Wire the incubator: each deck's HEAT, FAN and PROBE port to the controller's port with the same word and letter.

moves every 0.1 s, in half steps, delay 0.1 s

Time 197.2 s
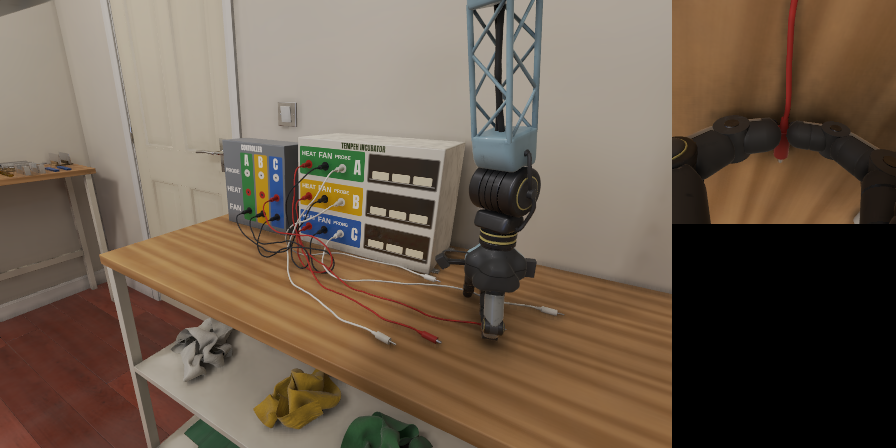C520 R576600385508600501530497595004t500485657i530615665m500512659r470614666e535422368

R497462502496500501500i500492505r500494504
R497470502i500492505m500468476r500496502
R497482502i500492505r500499500
Rr500499500
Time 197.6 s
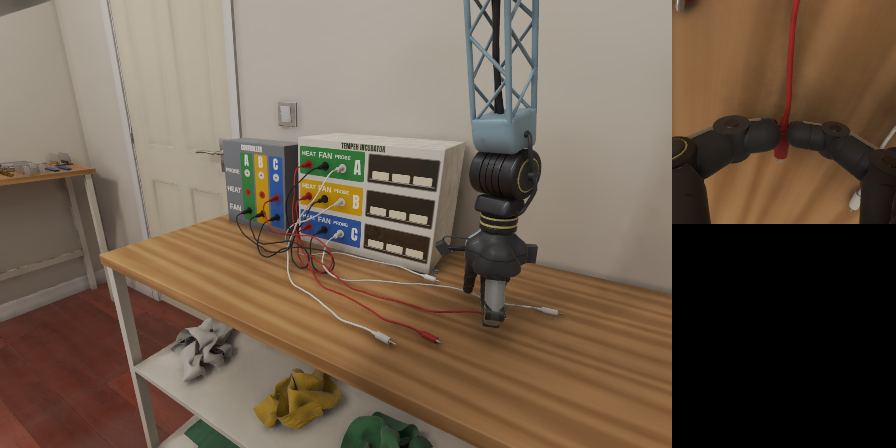C520 R575594385507600498530499595004t500485657i530605671m500512659r470605672e533416369

R499500498498500501500r500496502
Rr500494503
hold
Ri500508494r500509495
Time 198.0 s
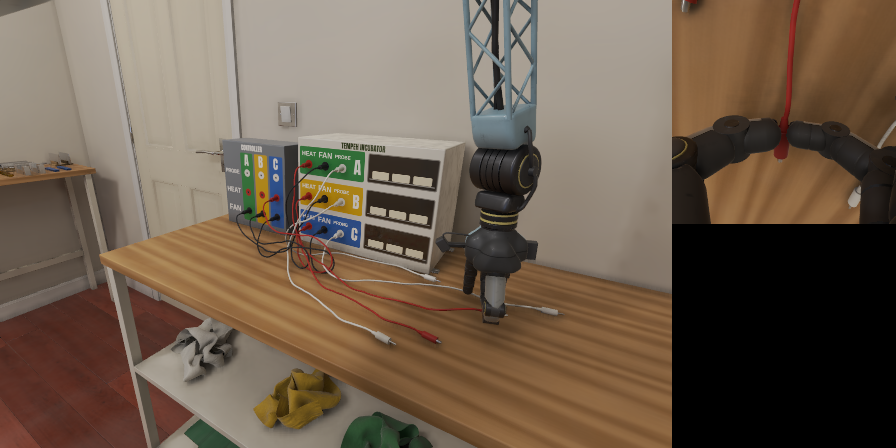C520 R575593385507600497530500595004t500485657i530600675m500512659r470602673e532416370

Ri500517489r500520487
Ri500520487r500520487
Ri500519486r500514488
Ri500512490r500509492
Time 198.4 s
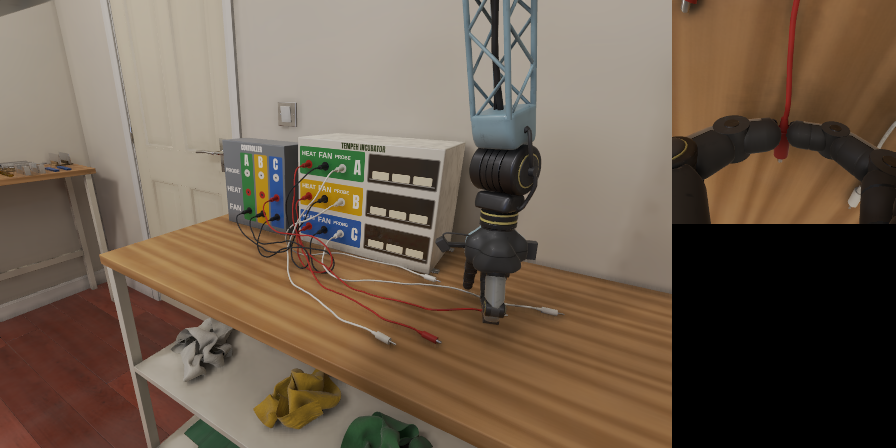C520 R575593385507600497530501595004t500485657i530614666m500512659r470617664e532416370

hold
Rr500507494
hold
hold
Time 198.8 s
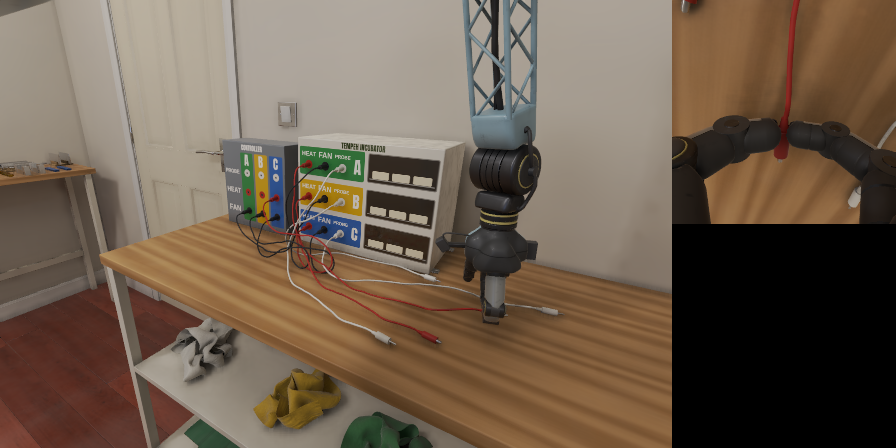C520 R575593385507600497530501595004t500485657i530626656m500512659r470623658e532416370

hold
R489476508
R475450516
R454430522
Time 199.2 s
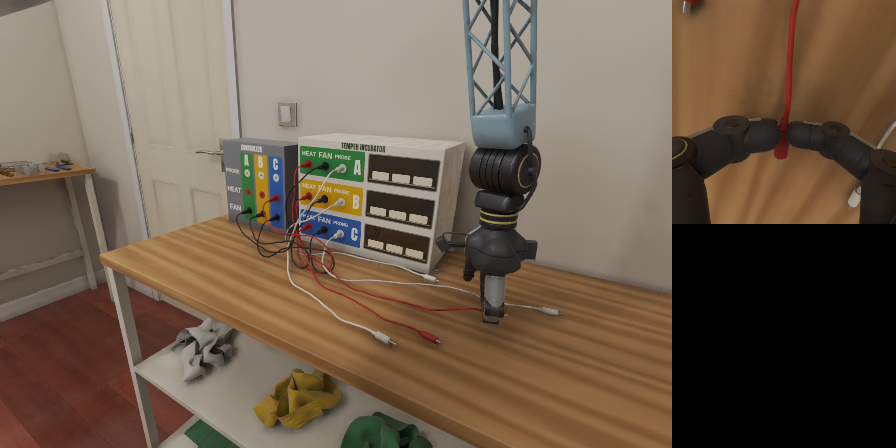C520 R574592386507600497530501595004t500485657i530626656m500512659r470627655e532414370

R433428518
R412426516497492500500
R397424512496482501500
R386424511494476499500
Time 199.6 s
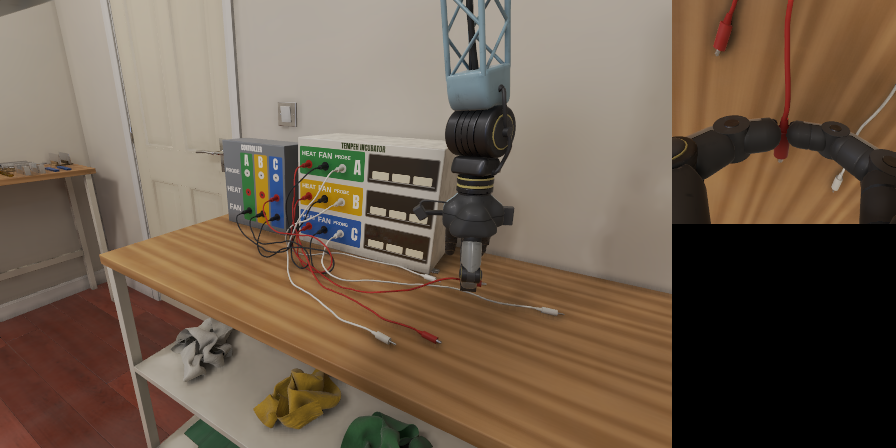C520 R561577390507600498528500596004t500485657i530626656m500512659r470627655e522398375

R383426508494474499500
R383428508493472500500
R383428510493472500500
R382430513492470499500
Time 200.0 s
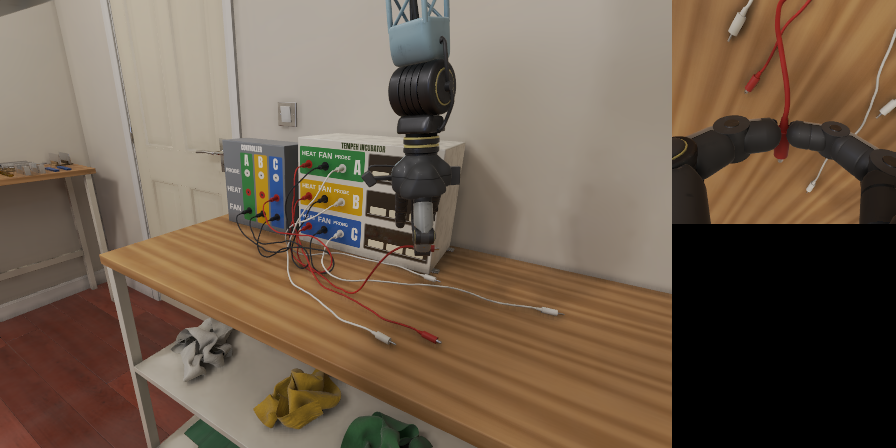C520 R537561391509600496510503599004t500485657i530626656m500512659r470627655e504380381

R382434519492468499500
R377450532492466499500
R376466545493466498500e374468535
R379482558492464496500e380486537
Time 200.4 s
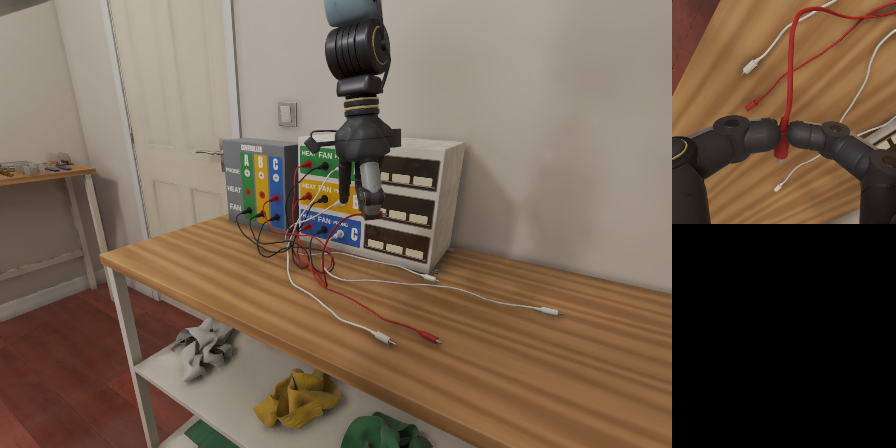C520 R512548395512599494487508599004t500485657i530626656m500512659r470627655e480367388

R382494566492464496500e388496534
R386500568495466496500e391504532
R389502566495468496500e390506527
R388500567495466496500e387508522
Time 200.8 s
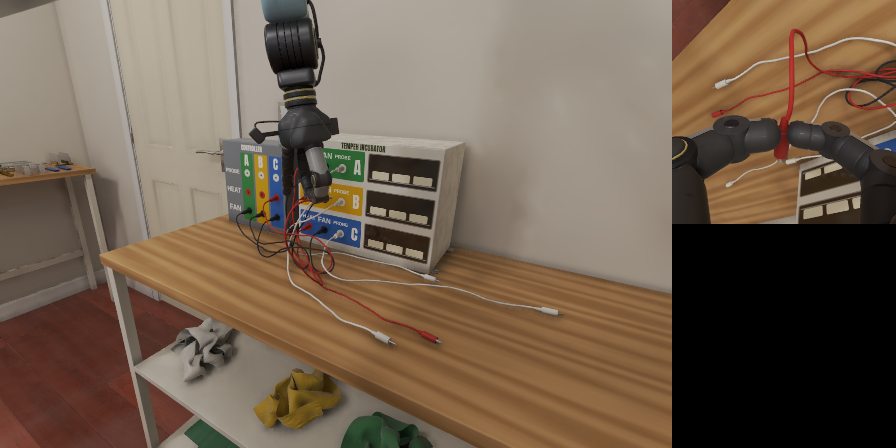C520 R487546408516598493463513592004t500485657i530626656m500512659r470627655e455365395

R384500569496464495500e386510518
R386504575496464495500e392514513
R390508580496466495500e402522513
R405518594498466494500e420534517
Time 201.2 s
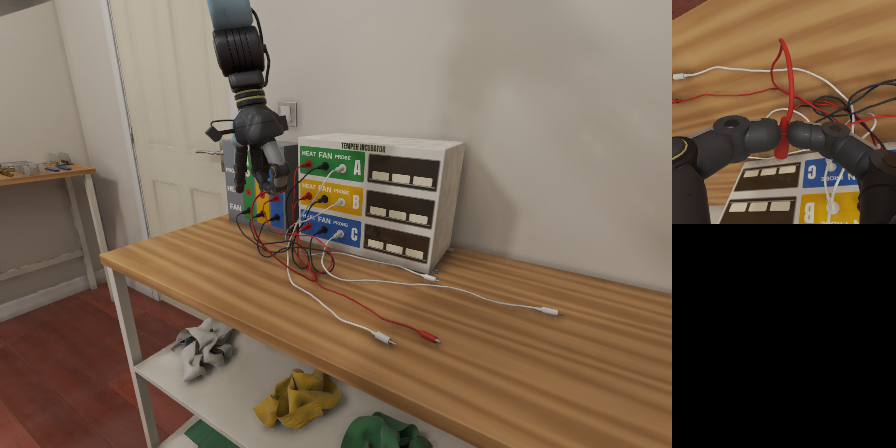C520 R464546423521598494442517579004t500485657i530626656m500512659r470627655e432367399

R419526606498468494500
R435534614498468494500
R447540620499470496500
R453542620501472494500
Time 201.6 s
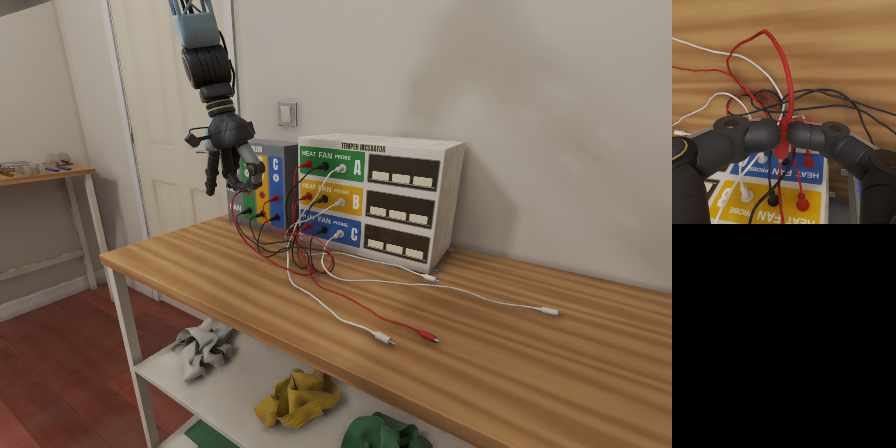C520 R446551444527596497426522563004t500485657i530626656m500512659r470627655e419376404

R453542620502474496500
R451542622500476497500
R456542621500480497500
R464542615502488499500
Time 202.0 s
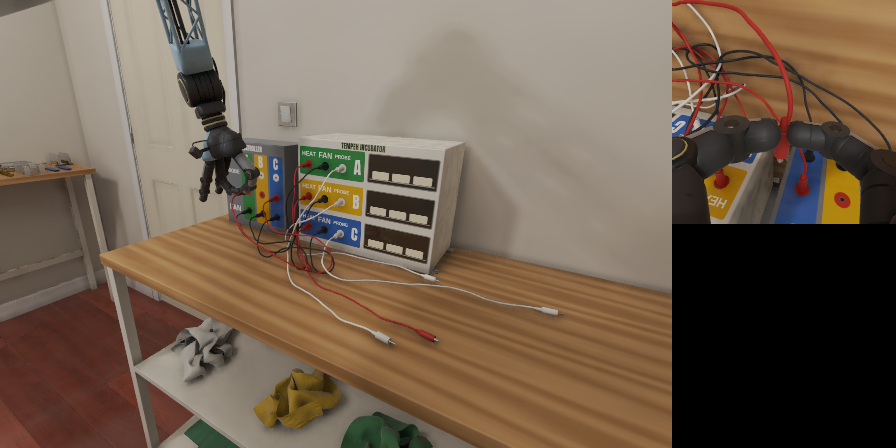C520 R435559469530595502416526548004t500485657i530626656m500512659r470627655e416393411

R475542606
R494538592
R509534576
R518528557
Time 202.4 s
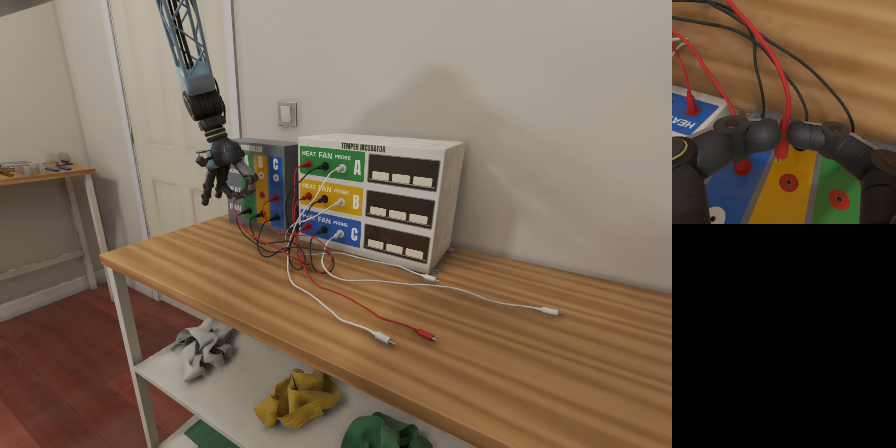C520 R430568491531595503414527543004t500485657i530626656m500512659r470627655e417412417

R520522537
R516512521
hold
hold
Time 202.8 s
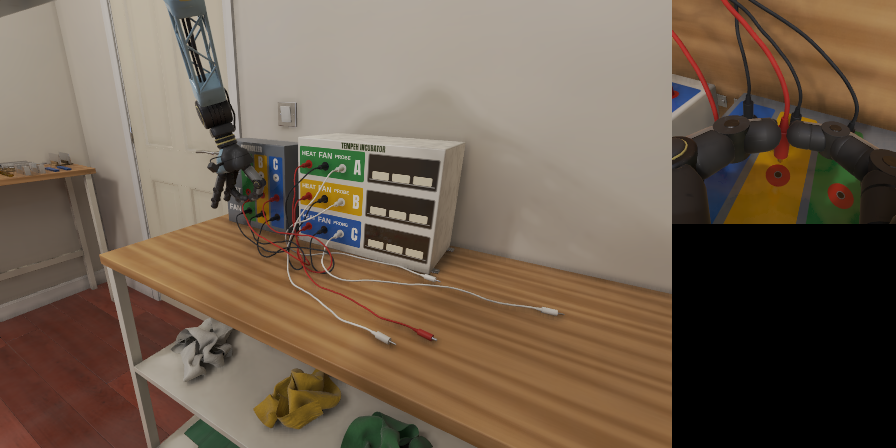C520 R433573500530595503414526543004t500485657i530626656m500512659r470627655e421422419

hold
R506498508
R510498517502500499500
R512498519
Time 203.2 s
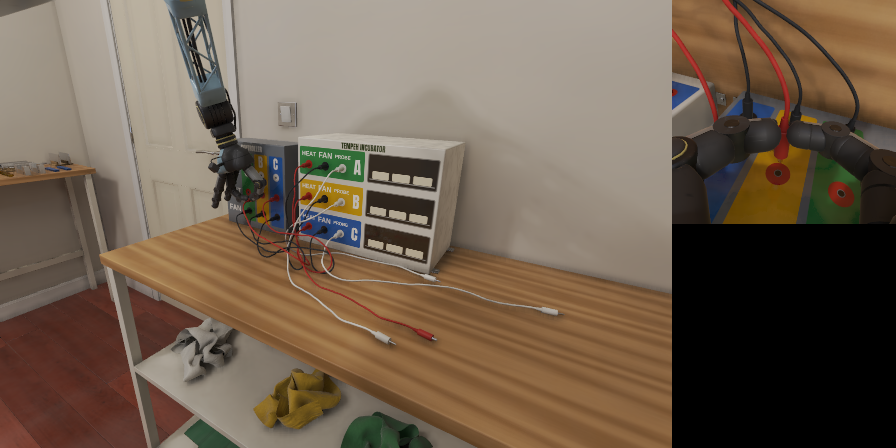C520 R433573501530595504414526543004t500485657i530626656m500512659r470627655e421422419

R508500514
R508500511
R508498511
R506496511506496498500
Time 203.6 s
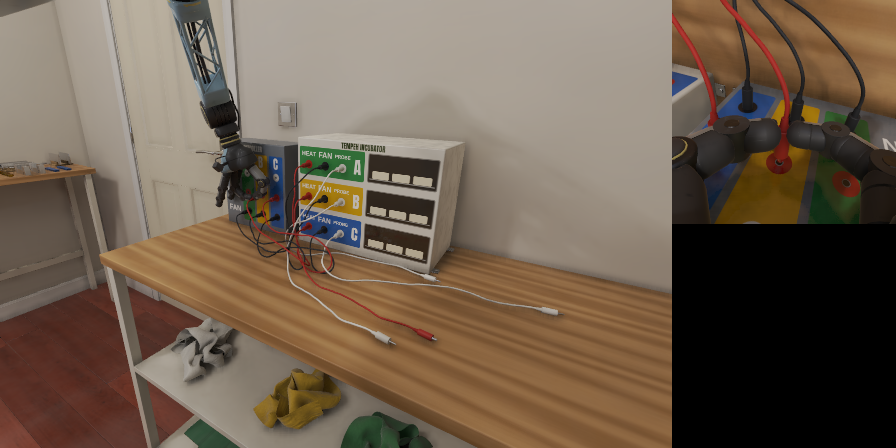C520 R435573504531595504414526544004t500485657i530626656m500512659r470627655e422425420

R503492510509492496500
R501486512509492496500
R504486515508494497500
R507486520
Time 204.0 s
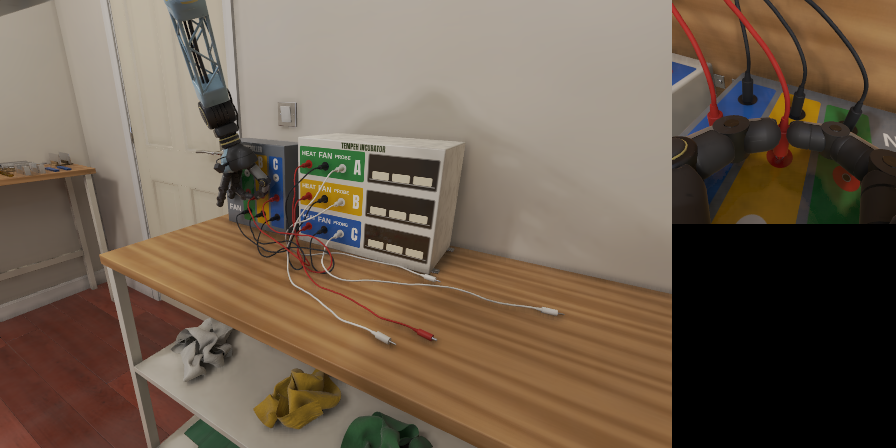C520 R435572505532594509413526541004t500485657i530626656m500512659r470627655e420423419

R508486524
R509488526503498500500
R507492520
hold
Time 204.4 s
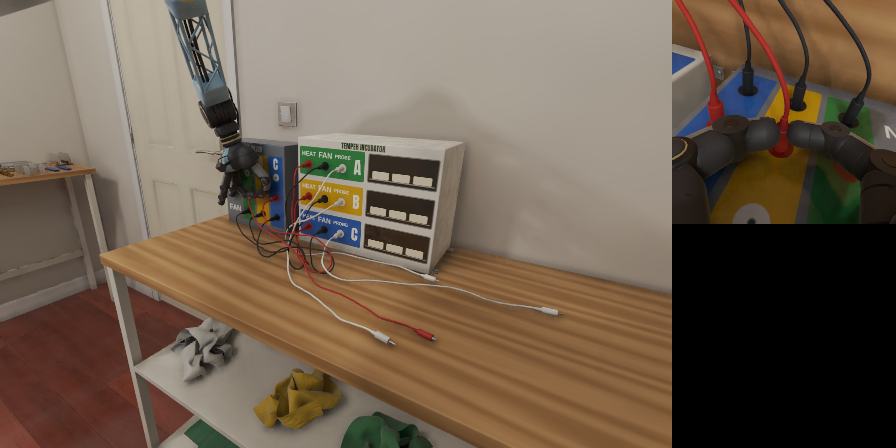C520 R436571507533594511412526541004t500485658i530626656m500512660r470627655e421423419

R506492515
R504496509
R502498506
R501498504
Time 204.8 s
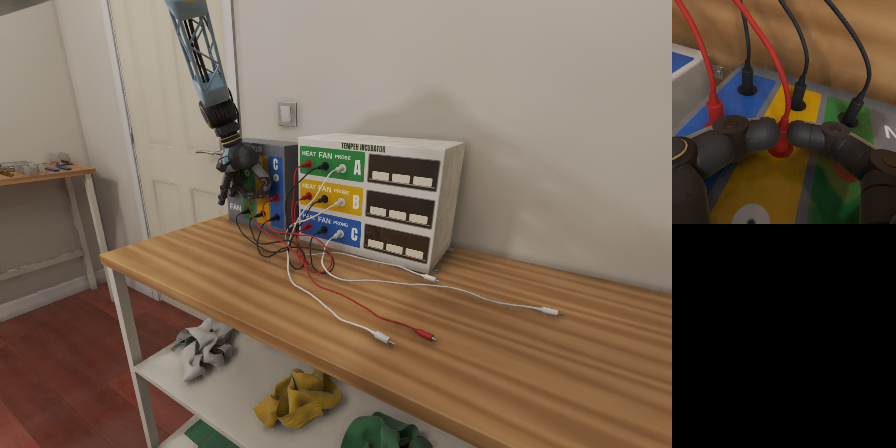C520 R436571507533594511412526541004t500485658i530626656m500512660r470627655e421423419

hold
hold
R501498502t500511493m500482489
R500500500t500501500m500499500
Rt500499500m500500501
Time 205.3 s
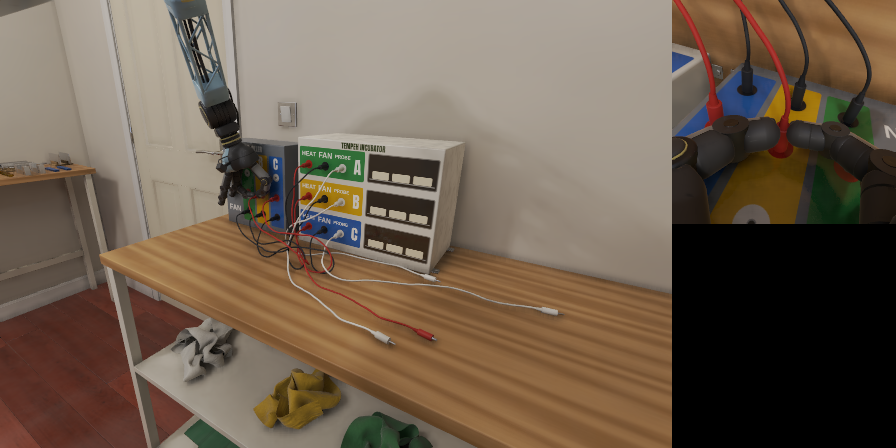C520 R436571507533594512412525541004t500484658i530626656m500512660r470627655e420423419

R499496498t500499500m500501500
R489476488t500499499
R477456472t500499500m500501499
R464444445500502500500t500495500m500505500
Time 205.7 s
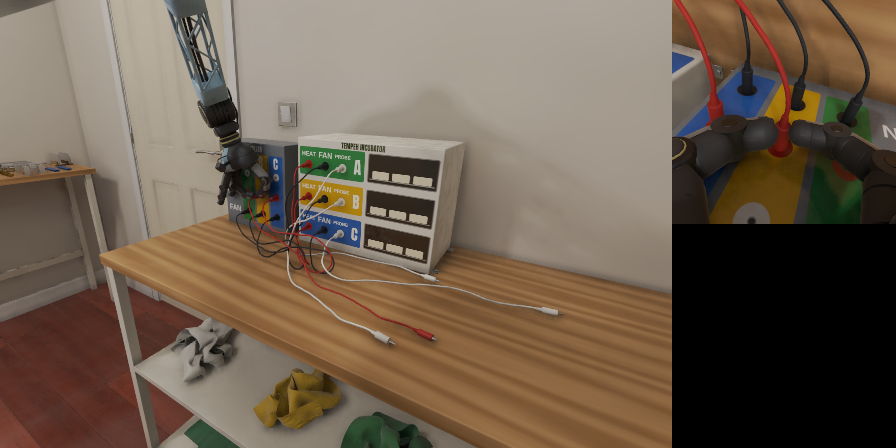C520 R435570506533594512412525540007t500483658i530626656m500514661r470627655e419420419

R463452418498508501500t500496500i500499501m500505500r500499501
R482458393500518503500r500498502
R508462377498530504500
R526464365498538507500
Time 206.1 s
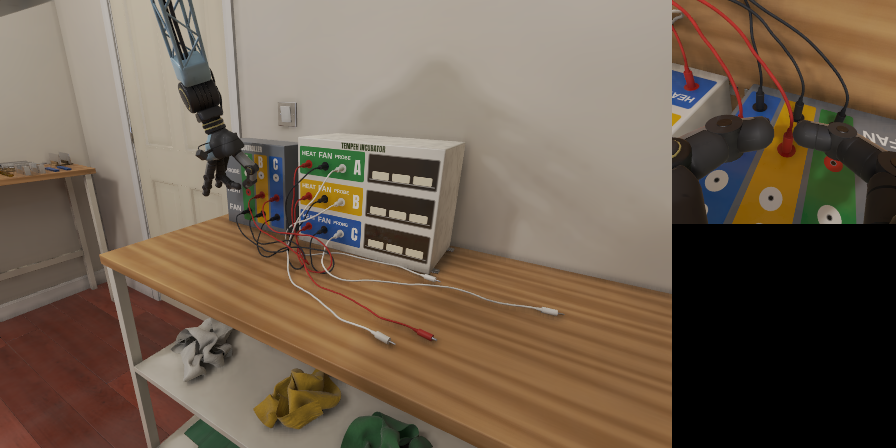C520 R429560491532594511414524545015t500479658i530626656m500518660r470627655e412402414

R534466365498542507500r500499501
R538466364498546507500
R536466365499550508500
R543468365500552507500
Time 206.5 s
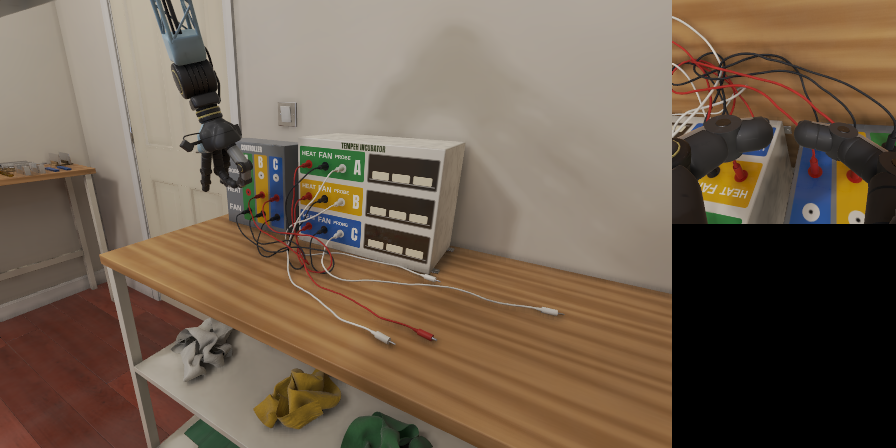C520 R435553463529596502429520568016t500479658i530625657m500518660r470625657e411384407

R552470369500554507500
R569478378500554507500
R591484392502554509500
R610492407503556508500
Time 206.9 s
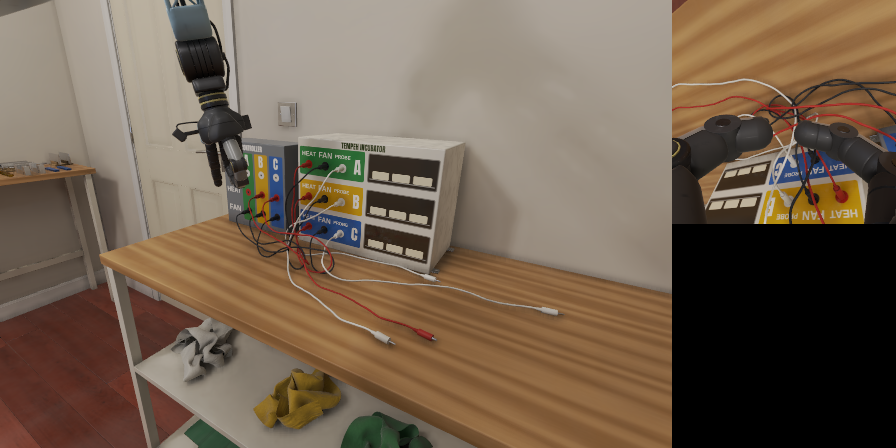C520 R445546437523597495458515590016t500479658i530625657m500518660r470625657e418371400

R620496420503556508500
R620500427505552506500
R617500432505550506500
R614504435506548505500
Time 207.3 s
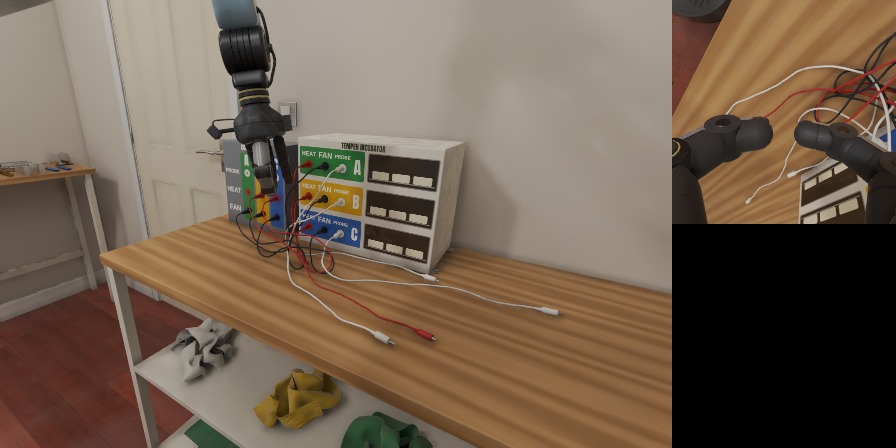C520 R469545419515598491495510599016t500479658i530625657m500518660r470625657e441366398

R610510437505546504500
R607522440507544502500
R607540442507544502500e615532484
R608558444507544502500e618550487
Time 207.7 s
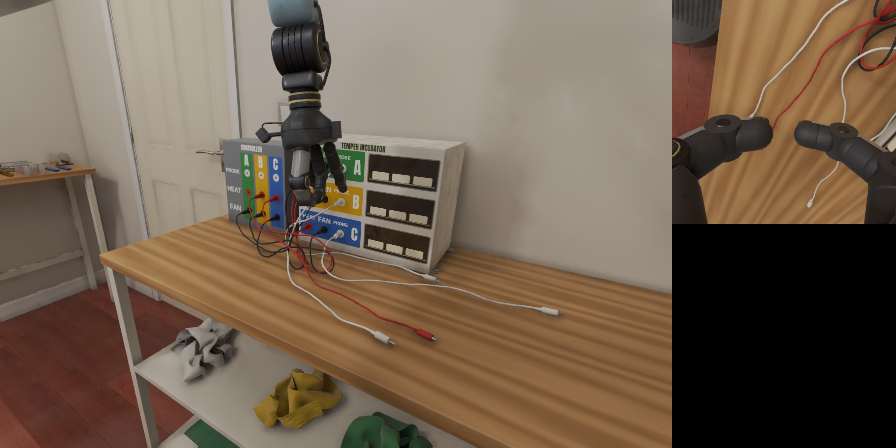C520 R492548406509599491528506596016t500479658i530625657m500518660r470625657e466366393

R609572448506542501500e624564485
R607580452507540500500e626574478
R605584454507536500500e626580471
R601582454506528498500e616580465
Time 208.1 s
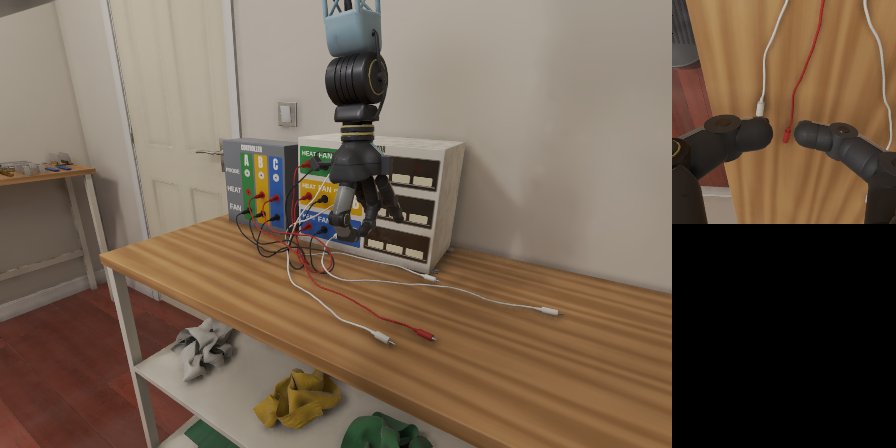C520 R515562395505600493556503583016t500479658i530625657m500518660r470625657e491379390

R591578454e601576464
R578572457e582570466
R561562462502500499500e562562473
R545550466
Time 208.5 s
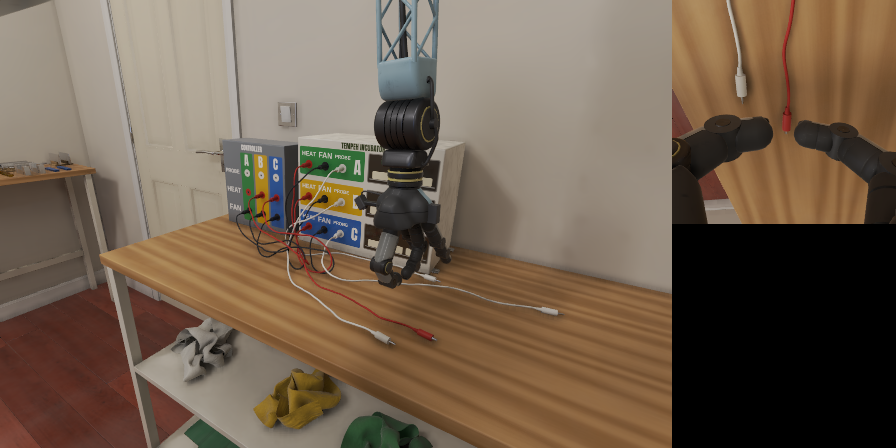C520 R534579386505600495566501575016t500479658i530625657m500518660r470625657e513395383

R531536474
R517524482
R508510491
hold
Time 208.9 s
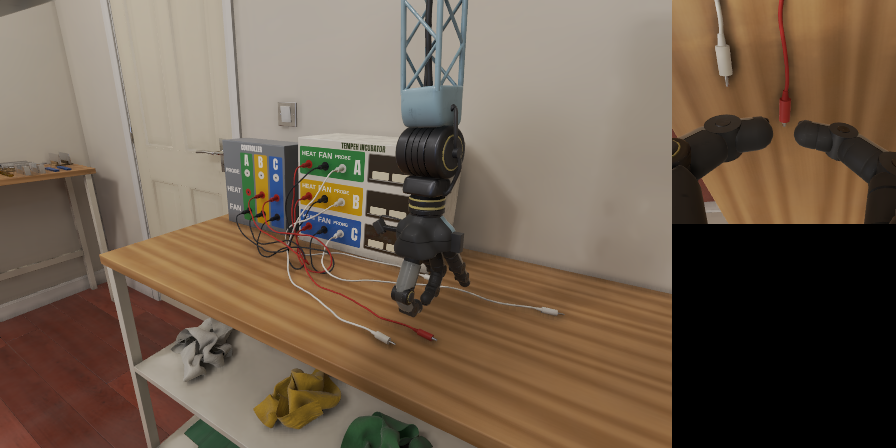C520 R541587380505600495566500575016t500479658i530625657m500518660r470625657e521403379

hold
hold
R501526502500492500500
R501550502500484500500
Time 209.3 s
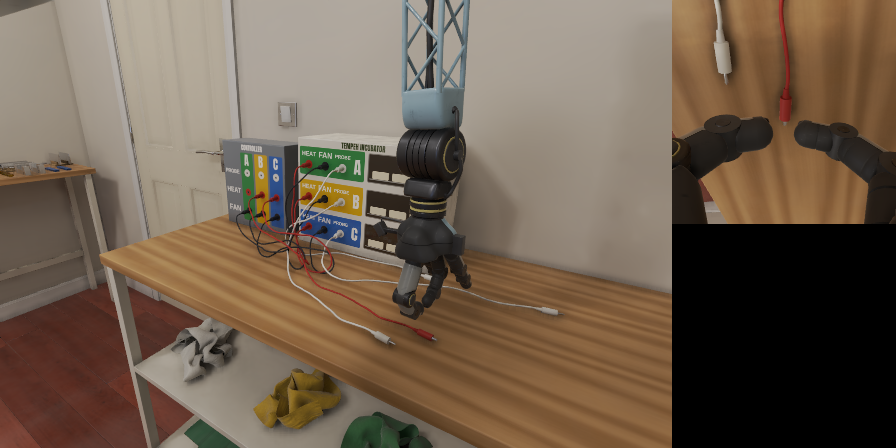C520 R541587380505600495566500575016t500479658i530625657m500518660r470625657e521404379

R498562501500484500500
R501554502502490499500
R500542500
R501528502
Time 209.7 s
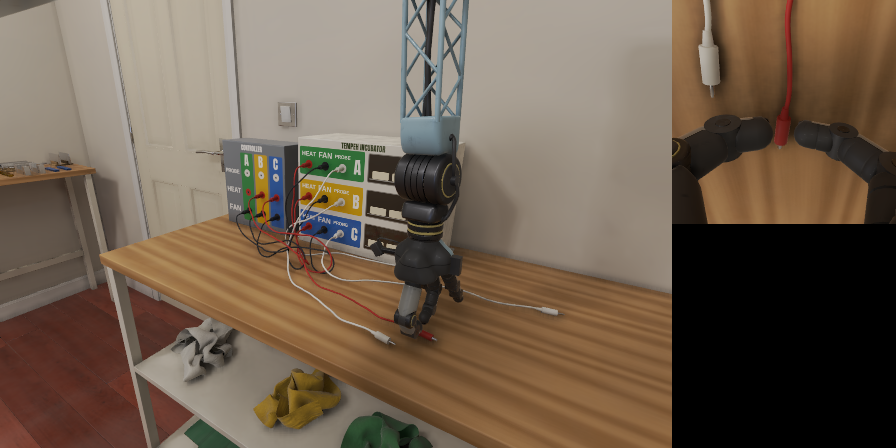C520 R542598380506600496559500581016t500479658i530625657m500518660r470625657e523414380

R500514500
R500504500500500500500
hold
Rm500501501
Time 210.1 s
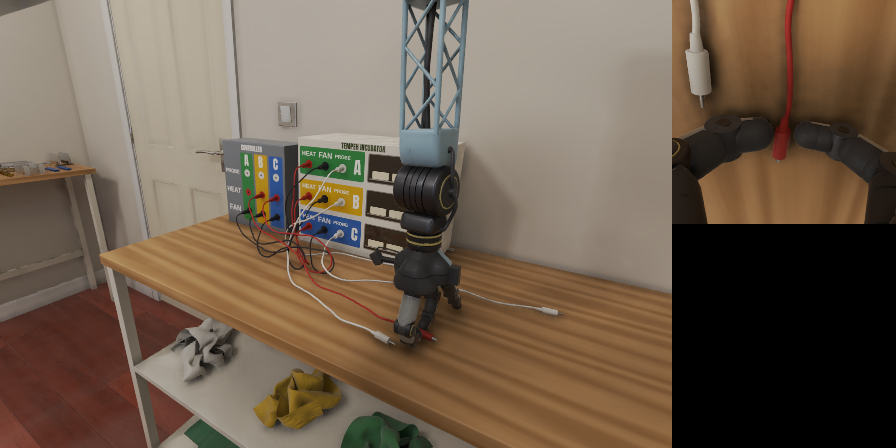C520 R542602380506600496559500581015t500479657i530625657m500518659r470625657e524418380

Rt500501501m500499501
R500506500t500504501m500496501
hold
Rt500504501m500496501
Rt500500501m500499501
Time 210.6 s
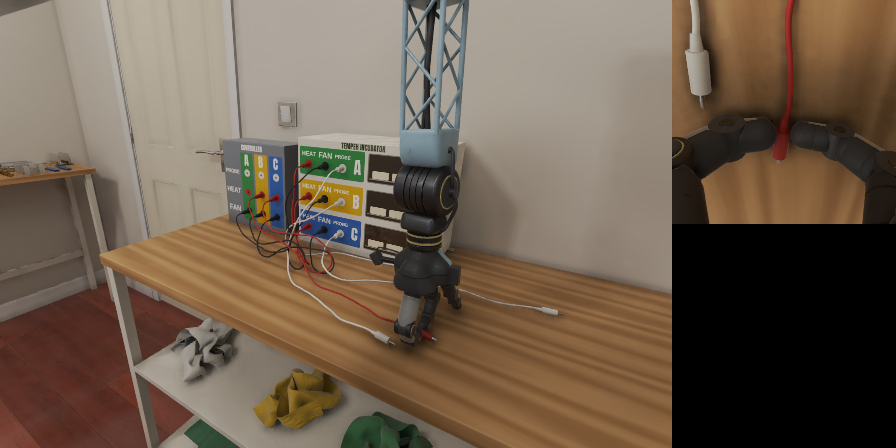C520 R542602380506600496559500581010t500482657i530625657m500515659r470625657e524418380

Rt500505497i500498502m500489494r500498502
Rt500513492i500494505m500477485r500495505
Rt500519487i500491507m500469477r500491508
Rm500471479r500491507
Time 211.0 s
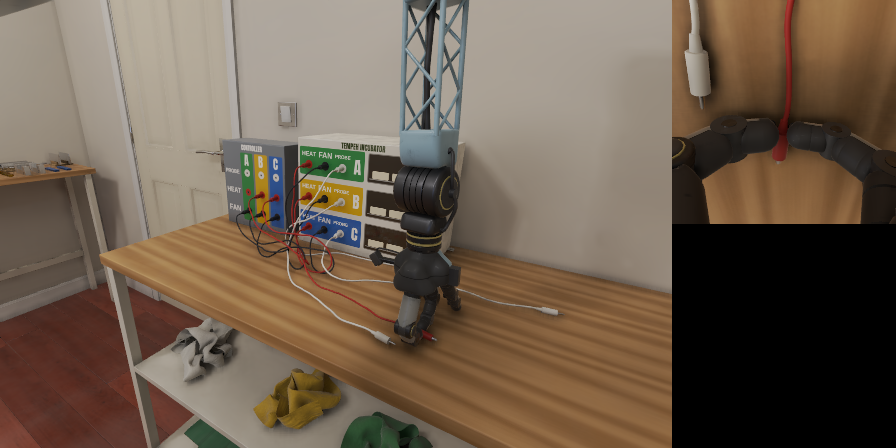C520 R542602380506600496559500581005t500484656i530624657m500512658r470622660e524418380

Rt500520489m500471480r500492506
R498504497i500492506r500492506
R498506497r500492506
Ri500492506r500492506
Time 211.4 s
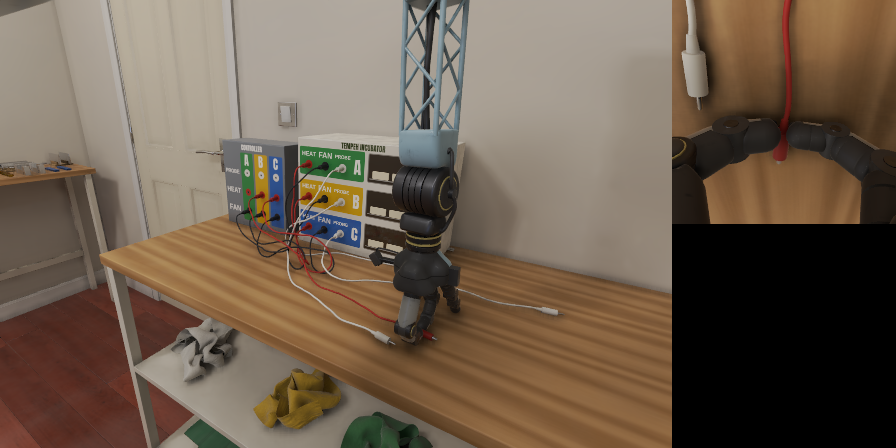C520 R542602381507600498559498581004t500485656i530621660m500512658r470616664e524418380

R499498498
R499488498
R497472500t500518488i500492506m500470478r500492505
R496462501i500492505m500469478r500494504
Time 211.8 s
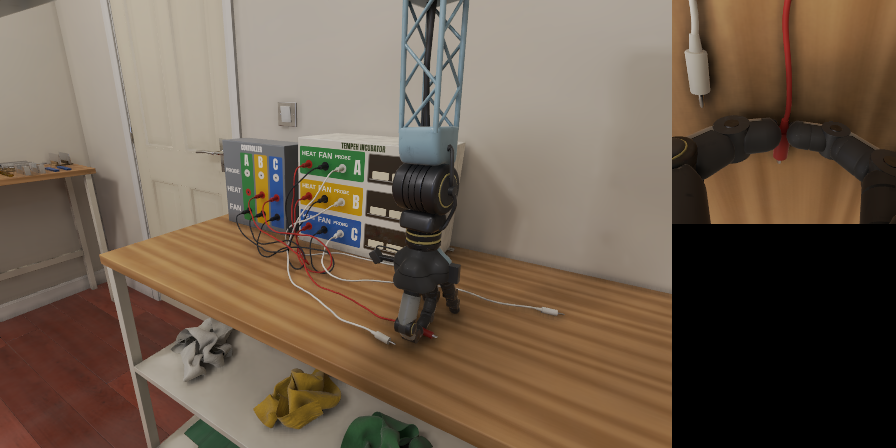C520 R542600381507600497559498581004t500485656i530616664m500512659r470611668e524417380

R497462502i500492505r500495503
R497470502i500492505r500495503
R498482501i500492505r500496502
Ri500492504r500497502
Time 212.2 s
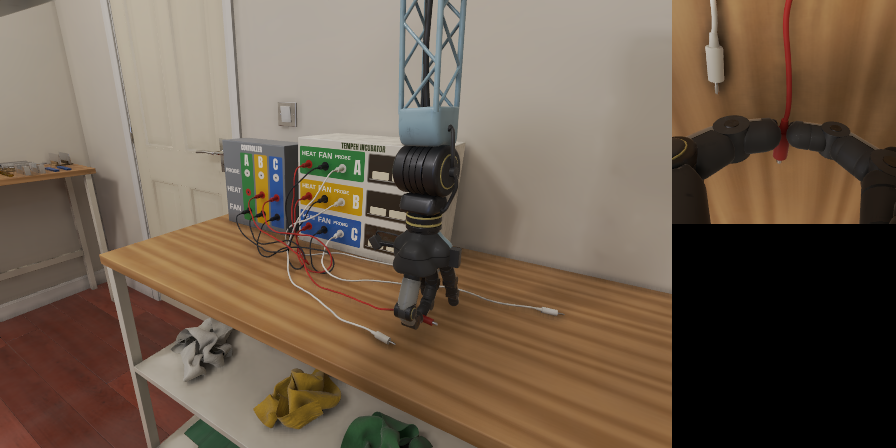C520 R541593381506600496559500581004t500485656i530606670m500512659r470604672e522410380

Ri500492504r500497501
Ri500493504
Ri500508496r500508494
Ri500519488r500520487
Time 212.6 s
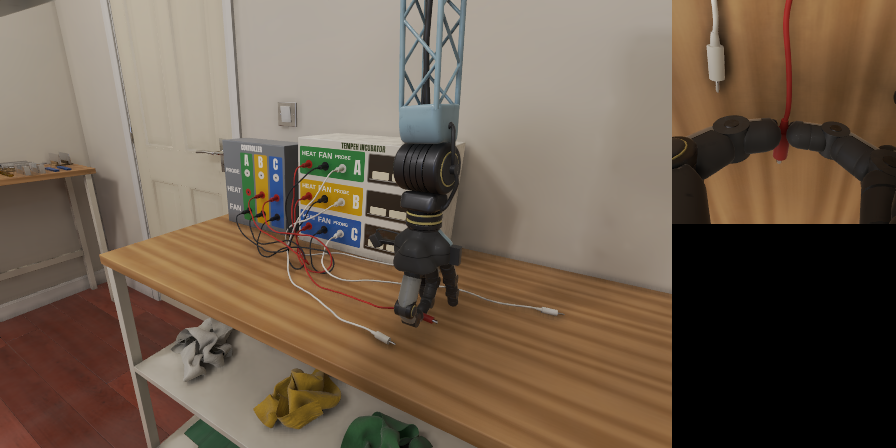C520 R541593381506600496559500581004t500485656i530598675m500512659r470600674e522409380

Ri500520487r500520487
Ri500518487r500517487
hold
Ri500508494
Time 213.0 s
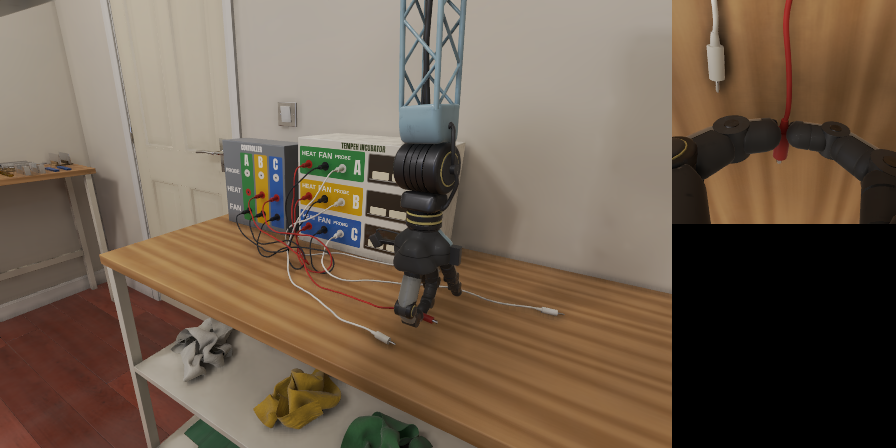C520 R541593381506600496559500581004t500485656i530620660m500512659r470623659e522409380

hold
Ri500502498
hold
hold
R491476512
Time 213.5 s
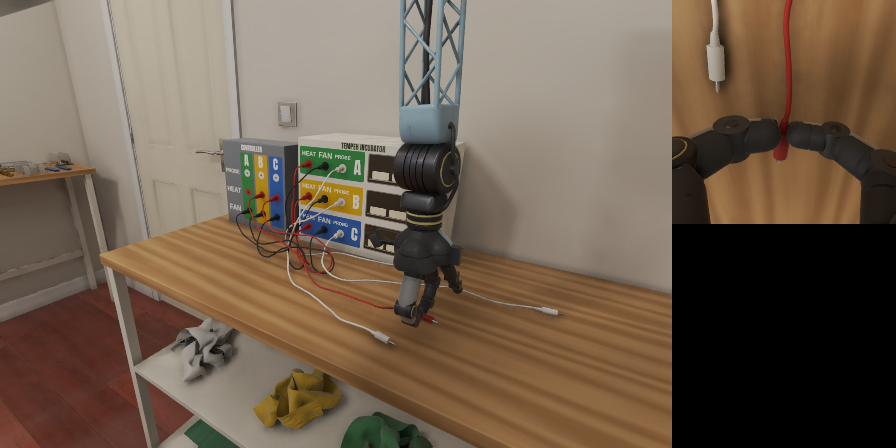C520 R541593381506600496559500581004t500485656i530625656m500512659r470626656e522409380

R480450523
R462430533
R444424535498496501500
R424420542497486502500
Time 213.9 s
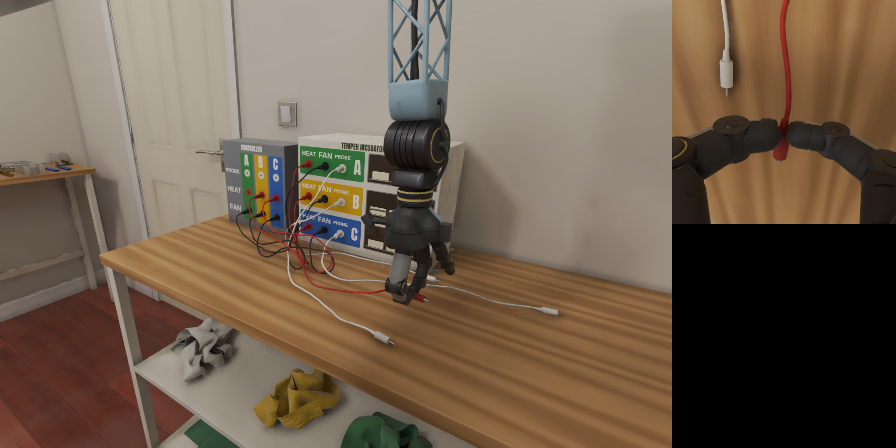C520 R536582386506600496558499581004t500485656i530626656m500512659r470626656e516401382

R411418544496476501500
R401418544496470501500
R398418544494466502500
R398418544491462502500
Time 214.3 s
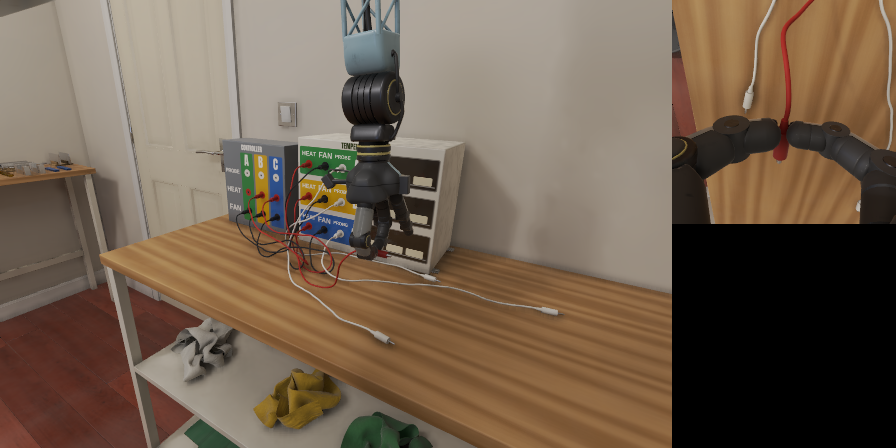C520 R517565395506600495543502590003t500485656i530626655m500512659r470626656e498384389

R398420547491460502500
R393430550493460500500
R388444554493458500500
R386464561492456499500
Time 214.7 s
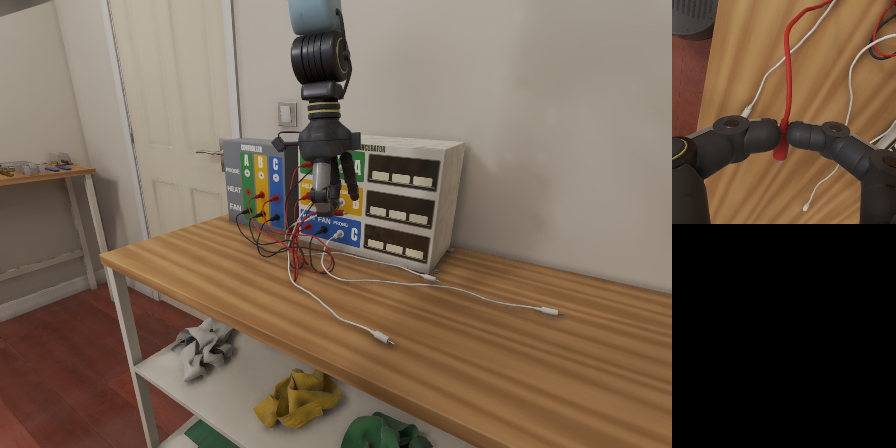C520 R495549405508599492516506599003t500485656i530626655m500512659r470626656e473369392

R383480568492454499500
R380494570492454496500
R380498570492454496500
R380500570493454498500
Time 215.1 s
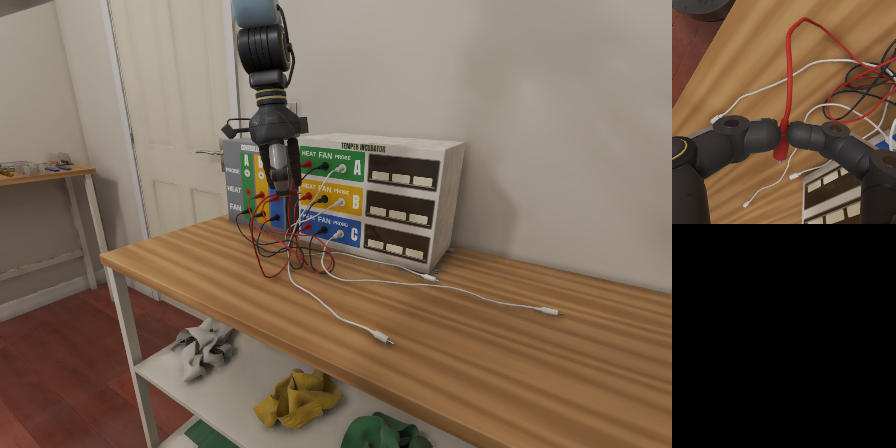C520 R470546419513599490483512598003t500485656i530626655m500512659r470626656e447366397

R381500572495454496500
R385504574496454495500
R389508578496454495500
R401516592496456495500
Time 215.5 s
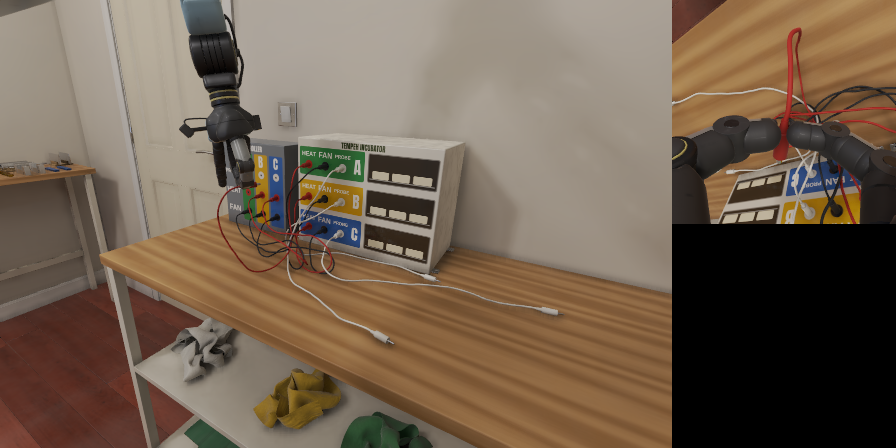C520 R445546434519598491452517586003t500485656i530626655m500512659r470626656e425369400

R418524604496456495500
R437536612496458495500
R447542620498460494500
R454544622501464494500
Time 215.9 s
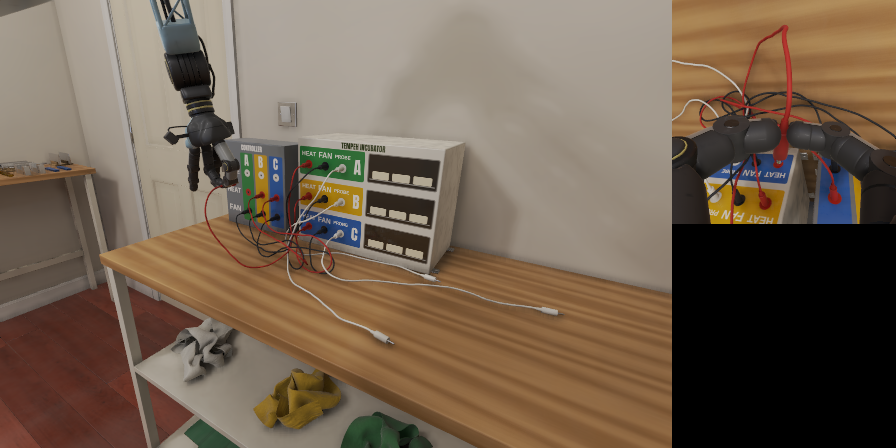C520 R429552456525597494429523566003t500485656i530626655m500512659r470626656e413380405

R454544622502466496500
R456544621500468497500
R460544620500474497500
R468544614503484498500
